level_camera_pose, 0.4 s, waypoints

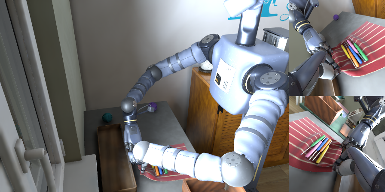R -40 798 854, 0 100 1, 21 1 -98, 0, tips 15 38 125, 17 52 126, 6 45 63, -10 43 56, -22 42 51. L -15 798 751, 0 100 -1, 21 -1 -98, 0, tips 14 -39 125, 16 -53 126, 6 -45 63, -10 -43 56, -22 -41 51. Base. Camera 842, 0 50 86, 100 1 0
R490700464500600501521501402000t500500500i500500500m500500500r500500500l500500500 L496700438500600499521499402000t500500500i500500500m500500500r500500500l500500500 B500500500

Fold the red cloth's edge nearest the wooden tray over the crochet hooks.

R490699464497600500521501402000t502521492i504479491l501499500 L497699437498600498521499402001t504479492i504522491
